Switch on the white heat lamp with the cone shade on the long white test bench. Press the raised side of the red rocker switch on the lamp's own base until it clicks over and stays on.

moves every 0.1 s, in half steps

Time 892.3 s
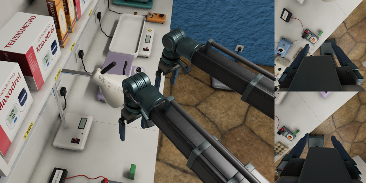C548 R540692433501600500580499559080e557629415 L506692377500600500581500559080e521629356

R502496499 L502496499500500500460
R507496503505500504500 L494496499504496502460
R513496508511500509500 L483496499510492508460
R523492513517500515500 L471494500516488513460
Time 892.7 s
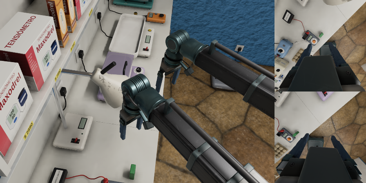C548 R541692434496600505580500559080e559629413 L504692377496600505578500562053e521629354

R529488519524498518500 L463490503518484517460
R532484520528498520500 L456488503519482518460
R533480517528500520500 L452486500520480520460
R533474517526500521500 L450482500520480520500
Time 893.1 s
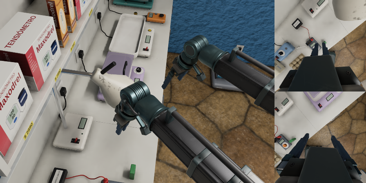C548 R548689439482595524580500560080e574629406 L494690378481597518569500573006e521629347

R533470514527498523500 L446478502519482521500
R533466510528498520500 L445474503518484524500
R532462505528500520500 L443472504518484524500
R530460502525500519500 L440468506518484524500
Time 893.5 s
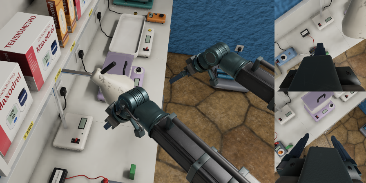C548 R555682441467585542579500561080e589629396 L481685379463589527559500581000e521629343

R526462500523500516500 L441464508517484525500
R522468500518500512500 L440460511517484525500
R518476498511500509500 L438458515518486527500
R511484498507500507500 L442458514515488526500
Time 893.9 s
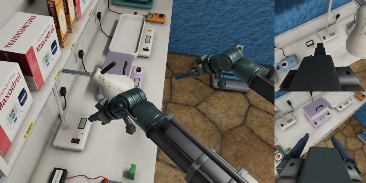C548 R559677441460576551579500561080e598629389 L468677382445577532550500587000e519629342

L448460513513490523500
L462464511509492518500
L474472508507494514500
L486482504
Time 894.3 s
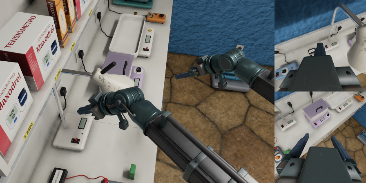C548 R559676441460575552579500561080e599629389 L460671385434567534545500589000e517629344

L496490501502498503500
hold
hold
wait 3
R502496496 L502496496
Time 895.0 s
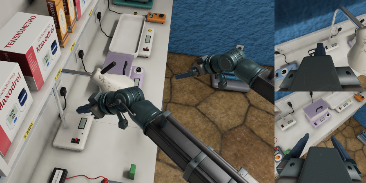C548 R559676441460575552579500561080e599629389 L459671385433566534545500589000e517629344

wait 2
L503496498
hold
R502498499
R502502499 L502500499
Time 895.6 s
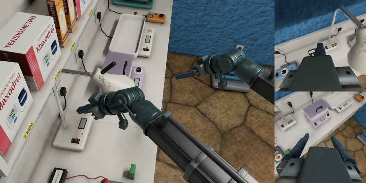C548 R559676441460575552579500561080e599629388 L460671385433566534545500589000e518629344

R502508499e500510500 L502508499e498510501
R503516498e500520500 L502516499e498520501
R503524498e500526500 L501524497e500526500
R501530497e500534500 L501530497e500534500
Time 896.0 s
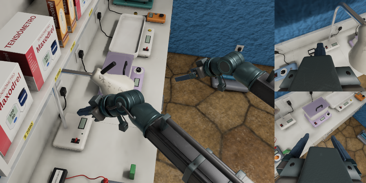C548 R559680441460576552579500561080e599633388 L460675385433566534545500589000e518633344

R501536497e498538501 L502536499e498538501
R502544499e498542504 L502544499e498542501
R502550499e496544505 L502550499e497544502
R502554499e494544506 L501554497e495544503
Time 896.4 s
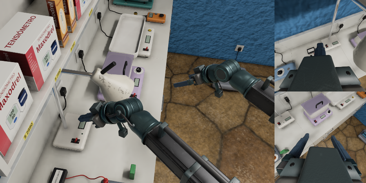C548 R559690441460576551579500561080e599642389 L460684385434567533545499589000e517642344

R502550499e498544504 L501550497e497544502
R502550499e499544503 L503548498e498544501
R502550496e498544501 L503548498e499544503
R502548496e498544501 L502546499e498544501
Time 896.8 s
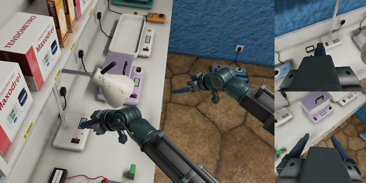C548 R559700441461577551579500561080e599652389 L460695385434568533545499589000e517652344

R502548499e498544501 L501546497e498544501
R502548499e499544503 L501546497e498544501
R502548499e498544501 L502546499e498544501
R502548499e498544501 L502546499e499544503
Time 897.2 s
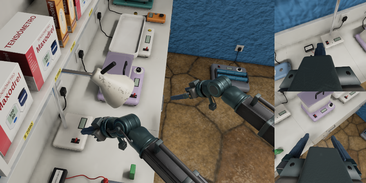C548 R559709441461577551579500561080e599662389 L460703385434568533545499589000e517662344

R502548499e498544501 L502548499e499544503
R501550497e498544501 L502548499e498544501
R501550497e498544501 L502548499e498544501
R502550499e498544501 L502548499e498544501
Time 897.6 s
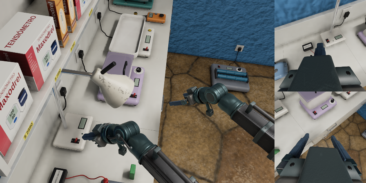C548 R559720440461577551579500561080e599672389 L460715385434568533545499589000e517672344

R502550499e499544503 L502548499e498544501
R502550499e498544501 L501548497e498544501
R502548499e498544501 L501548497e498544501
R502548499e500544500 L502548499e500544500
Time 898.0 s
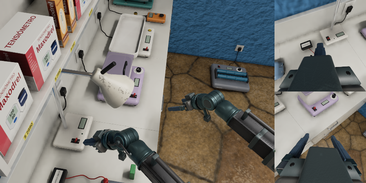C548 R559730441461577551579500561080e599682389 L459725385435568533545499589000e517682344

R501548497e500544500 L502546499e501544502
R501546497e500544500 L503546498e500544500
R502548499e500544500 L503546498e500544500
R502550499e499544503 L502548499e498544501
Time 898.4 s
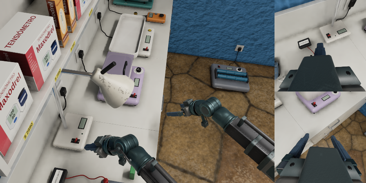C548 R559740441461577551579500561080e599692389 L460735385434568533545499589000e517692344

R502550499e498544501 L500548500e498544501
R502548499e498544501 L501548497e498544501
R502548499e500544500 L501546497e500544500
R502548499e498544501 L502546499e498544501
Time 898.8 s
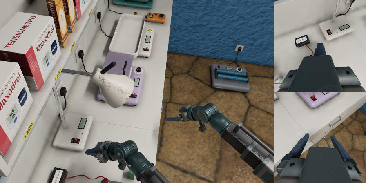C548 R559750441461577551579500561080e599702389 L460745385434568533545500589000e517702344

R501548497e500544500 L502548499e499544503
R501544497e500544500 L502544499e500544500
R502540499e502544496 L502538499e503544498
R502532499e504540495 L502530499e506540498
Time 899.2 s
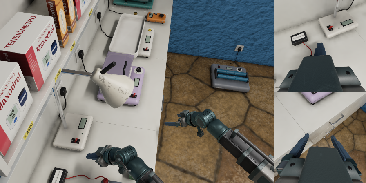C548 R559760440460576551579500561080e599712389 L460754385434567533545500589000e517712344

R502520499e503528498 L502520499e502528499
R502510499e500516500 L502512499e500516500
R502504499e500506500
hold
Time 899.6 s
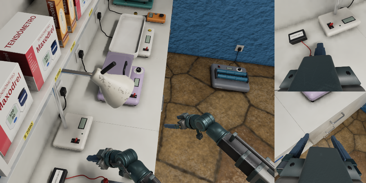C548 R559763441460575552579500561080e599716388 L460758385433566534545500589000e518716344

hold
L493500526497504499500
L484506556495506496500
L474512580494508492500
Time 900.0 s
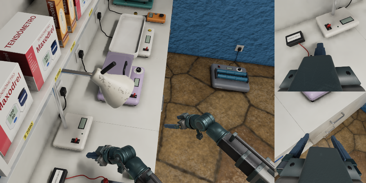C548 R559763441460576552579500561080e599716389 L458759391435568534547501588000e515716350

L467516584495508489500
L463516575495506489500
L459512558496504491500
L461508538496502493500
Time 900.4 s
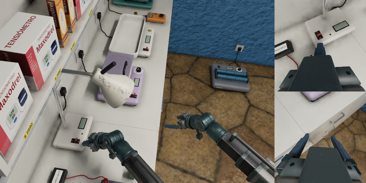C548 R559764441460576552579500561080e599716388 L450763407442574534551500586000e502716366

L461504521497502495500
L466500510
L472496504
L473496503
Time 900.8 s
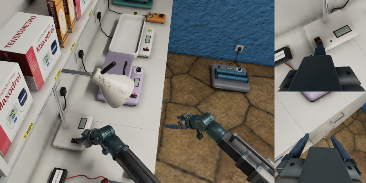C548 R559763440460575552579500561080e599716388 L444764410444576533551500586000e495716370

L471498503
L479498502
hold
hold
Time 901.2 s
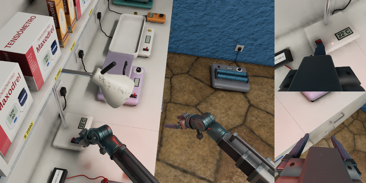C548 R559763441460575552579500561080e599716389 L441764411444576533551500586000e492716370

L508494497502500503540
L529490490503500505540
L555484478506500508540
L569478466507500510540
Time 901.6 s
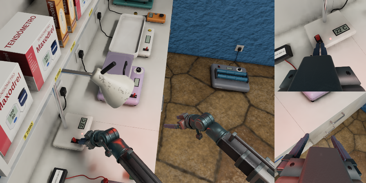C548 R559764441460576552579500561080e599716389 L449762408441573535551500586012e499716367

L570476461508500512540
L569476459506500513540
L566476454506500513540
L563476454508500512532
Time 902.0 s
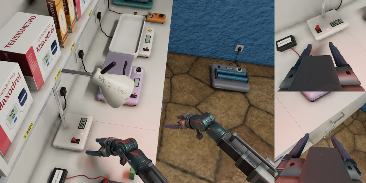C548 R559763441460575552579500561080e599716388 L463757398435566538551500586069e517716355

L550478460507500510500
L538482467504500507500
L521490481502500503500
L507494493
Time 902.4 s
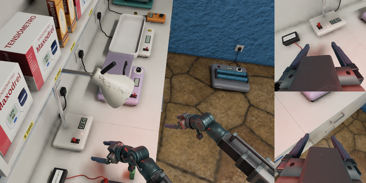C548 R559763441460576552579500561080e599716389 L470755393432562540551500586080e527716347

hold
hold
hold
hold
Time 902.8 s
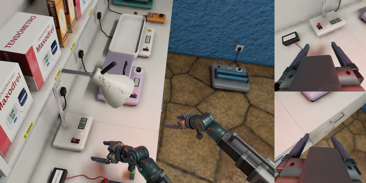C548 R559763441460576552579500561080e599716389 L470755393432562540551500586080e527716347

hold
hold
hold
hold
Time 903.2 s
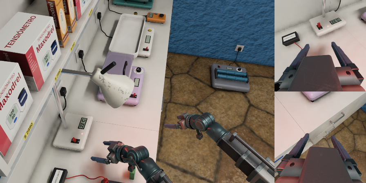C548 R559763441460576552579500561080e599716389 L470755393432562540551500586080e527716347

done
